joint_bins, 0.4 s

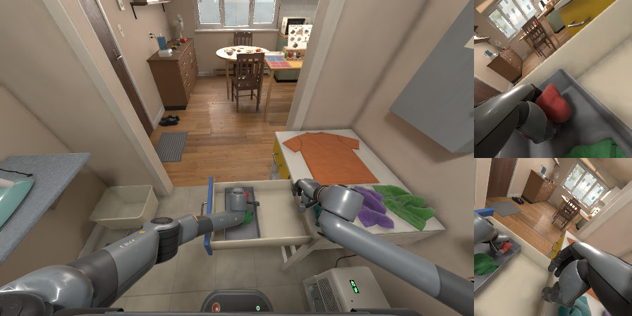R joints -9 69 -29 139 13 -61 62, 440 -237 937, 5 1 -100, 100 3 5, 31, tips 17 23 124, 26 71 125, 6 70 125, -15 71 121. L joints 40 5 -83 42 4 -42 94, 582 -16 661, 0 0 -100, -100 -5 0, 9, tips 18 -40 121, 25 -65 124, 6 -65 123, -14 -63 121. Torso joints 722. Base. Head 0 46. Camera 131 0 1478, 70 0 -72, 0 -100 0

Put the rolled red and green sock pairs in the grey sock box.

128 128 128 128 128 128 128 82 128 128 128 128 128 128 128 128 128 128 128 128 128 126 127 124 127 130 129 0 128 128 128 128 128 128 128 128 128 128 128 128 128 128 128 128 128 128
